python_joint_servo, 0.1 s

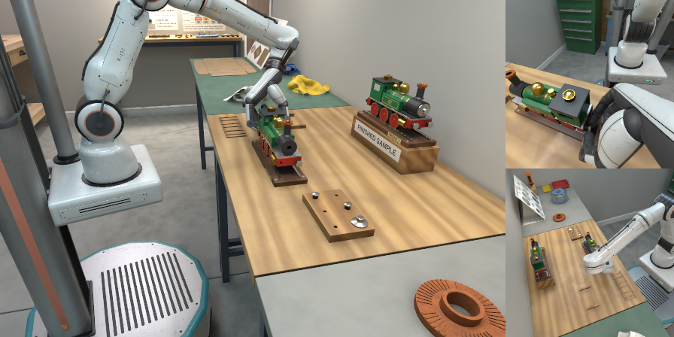R joints 3 23 93 -61 115 166, 518 -171 890, 12 -56 -82, -96 15 -24, 2, tips 24 49 155, 26 82 157, 9 62 97, -14 59 86, -30 57 78. Torso joints 367. Base. Camera 69 -944 1260, 39 79 -48, 90 -44 1
arm.servo_j([0.055, 0.393, 1.622, -1.058, 2.008, 2.900])
arm.gripper.move(0.002)
arm.move_thumb(0.024, 0.049, 0.155)
arm.move_index(0.026, 0.082, 0.157)
arm.move_middle(0.009, 0.062, 0.097)
arm.move_ring(-0.014, 0.059, 0.086)
arm.move_little(-0.030, 0.057, 0.078)
torso.move(0.367)
base.move(0.000, 0.000, 0.000)

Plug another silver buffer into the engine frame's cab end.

arm.gripper.move(0.003)
arm.move_thumb(0.024, 0.048, 0.155)
arm.move_index(0.026, 0.083, 0.157)
arm.move_ring(-0.014, 0.058, 0.087)
